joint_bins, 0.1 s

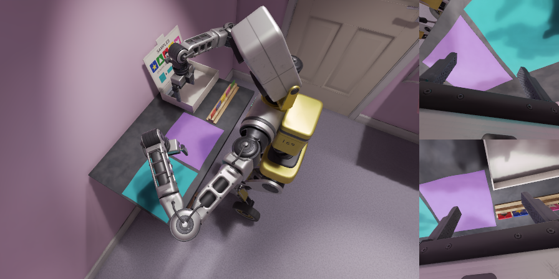R joints 99 11 -81 83 -83 102 -107, 442 4 182, 0 0 -100, 0 -100 0, 110. L joints 80 81 -70 123 103 -92 -11, 338 298 122, -2 -20 -98, 80 58 -13, 110. Torso joints 329. Base. Camera -10 542 933, 26 -41 -87, -88 -47 -4

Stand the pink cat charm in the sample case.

128 128 128 128 128 128 128 255 145 121 111 127 128 128 115 255 128 128 128 128
